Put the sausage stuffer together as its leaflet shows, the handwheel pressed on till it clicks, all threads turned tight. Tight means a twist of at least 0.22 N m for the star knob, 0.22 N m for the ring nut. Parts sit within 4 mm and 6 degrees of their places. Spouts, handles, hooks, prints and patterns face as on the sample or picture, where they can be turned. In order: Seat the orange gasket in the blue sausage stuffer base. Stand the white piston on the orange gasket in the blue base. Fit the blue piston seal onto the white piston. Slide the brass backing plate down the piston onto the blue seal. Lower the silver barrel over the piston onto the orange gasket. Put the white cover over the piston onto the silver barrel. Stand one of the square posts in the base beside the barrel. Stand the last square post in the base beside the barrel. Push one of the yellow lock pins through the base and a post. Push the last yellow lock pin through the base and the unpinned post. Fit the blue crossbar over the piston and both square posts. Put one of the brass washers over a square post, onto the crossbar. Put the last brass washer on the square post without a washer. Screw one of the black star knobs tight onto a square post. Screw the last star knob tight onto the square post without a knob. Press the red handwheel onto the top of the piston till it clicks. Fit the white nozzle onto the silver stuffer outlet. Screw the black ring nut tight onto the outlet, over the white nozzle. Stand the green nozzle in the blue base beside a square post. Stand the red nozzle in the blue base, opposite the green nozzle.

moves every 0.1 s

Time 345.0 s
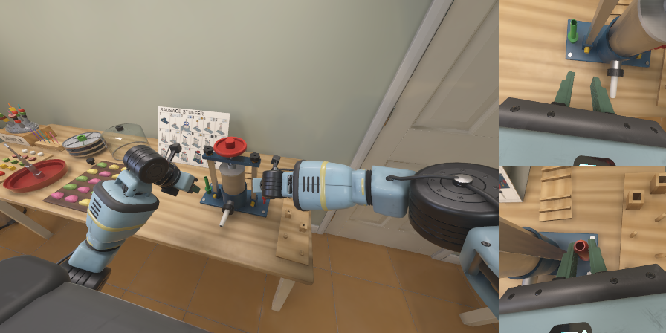C540 R515621363498575566600500502019e572546285 L451606348519587545593498464029e404608277 E514540

hold
hold
R500502500
R501504501
R500505501
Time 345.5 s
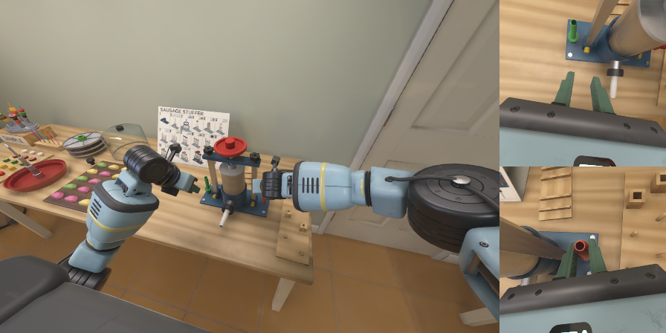C540 R515622364498575566600500502019e572547285 L451606348519587545593498464029e404608277 E514540

R500505500
R500505500
R500505500
R500505500
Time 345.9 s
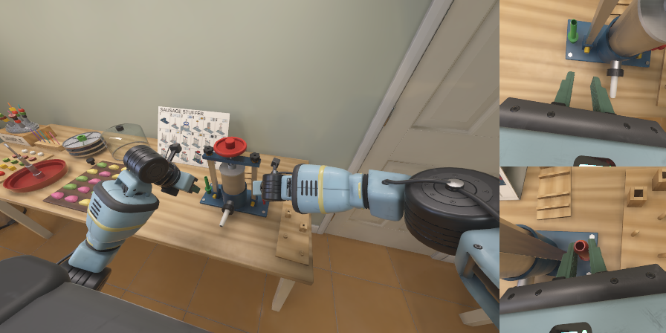C540 R515624364498575566600500502019e572549285 L451606348519587545593498464029e404608277 E514540

R500506500
R500506500
R500506500
R500505500
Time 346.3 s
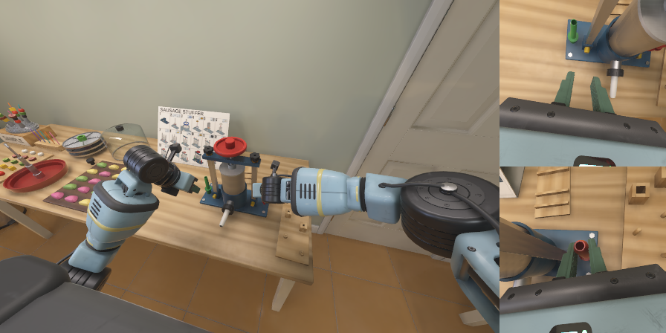C540 R515627364498575566600500503019e571551285 L451606348519587545593498464029e404608277 E514540

R500505500
R500505500
R500506500
R500506500
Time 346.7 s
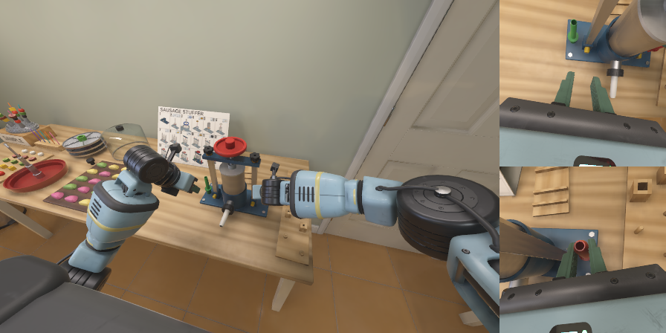C540 R515629364498575566600500502019e571553285 L451606348519587545593498464029e404608277 E514540

R500505500e497499500
R500500500e500500500
hold
hold
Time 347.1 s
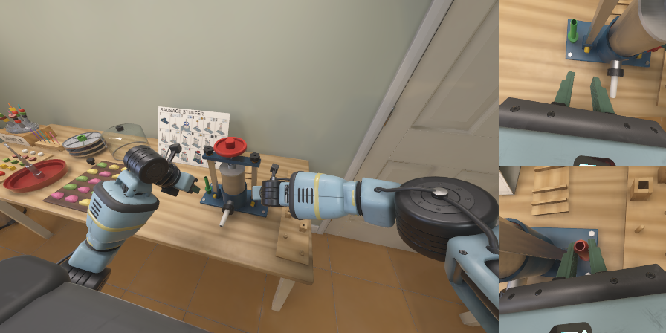C540 R515630364498575566600500502019e571553285 L451606348519588544593498464029e404608277 E514540

hold
hold
hold
R500500500500500500516
hold
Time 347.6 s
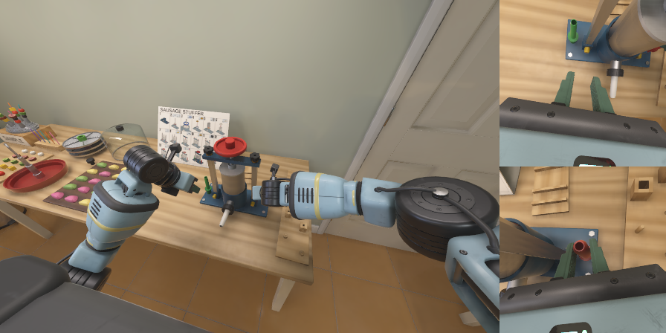C540 R515630364498575566600500503030e571553285 L451606348519587545593498464029e404608277 E514540

hold
hold
hold
hold
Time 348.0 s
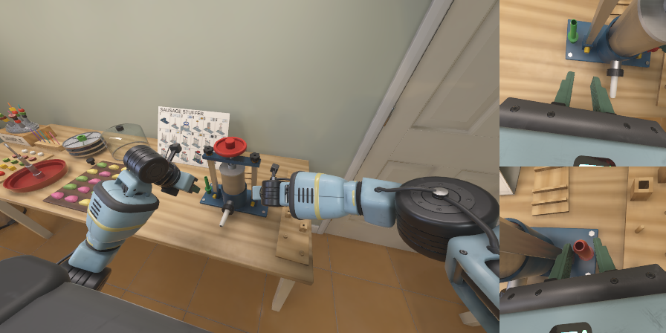C540 R515630364498575566600500503035e571553285 L451606348519587545593498464029e404608277 E514540

hold
R501496496
R501491492
R501484486
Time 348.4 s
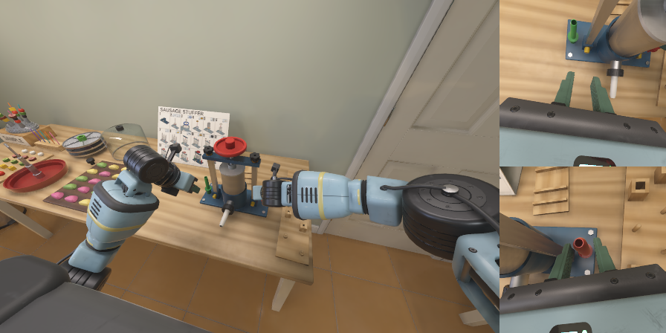C540 R516627361498575566600500503035e573551285 L451606348519587545593498464029e404608277 E514540

R501480479
R505478470
R509478462e524477494
R511478458e525476492
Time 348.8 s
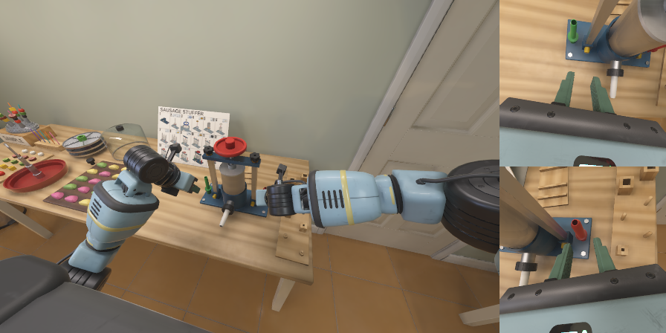C540 R518617347498574567600500503035e582543283 L451606348519587545593498464029e404608277 E514540

R512478457e524479491
R510482462499501500500
R508486472
R504493485
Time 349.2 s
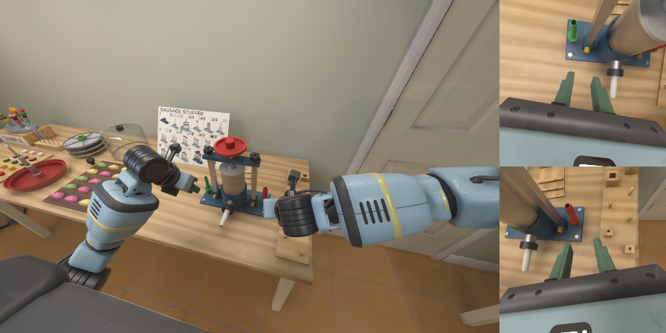C540 R522610333498575566600500502035e591536280 L451606348519587545593498464029e404608277 E514540

hold
hold
R500500500
hold
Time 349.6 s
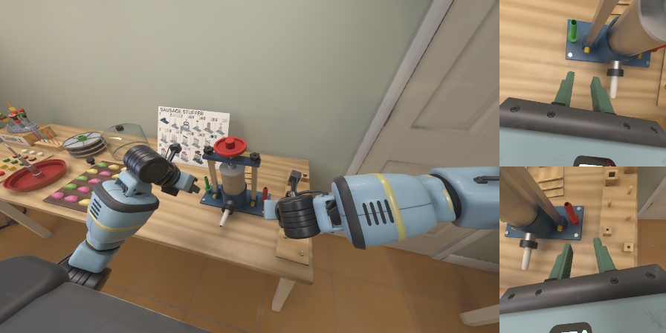C540 R523610332499575566600500502035e592536279 L451606348519587545593498464029e404608277 E514540

hold
hold
hold
hold
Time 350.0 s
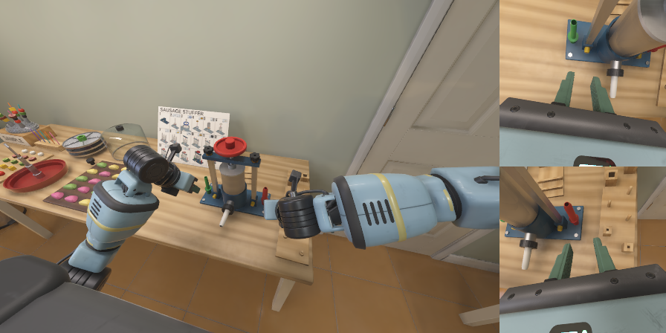C540 R523609332499575566600500502035e592536279 L451606348519587545593498464029e404608277 E514540

hold
hold
hold
hold
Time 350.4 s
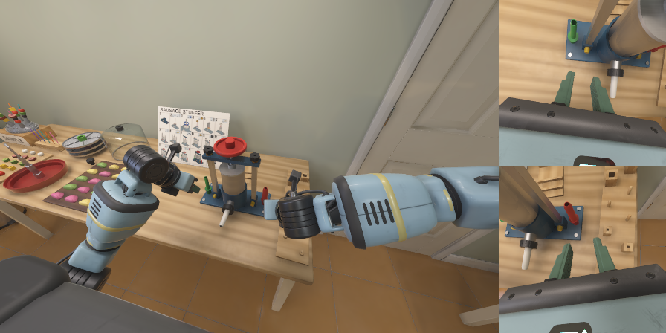C540 R523609332499575566600500502035e592536279 L451606348519587545593498464029e404608277 E514540

done
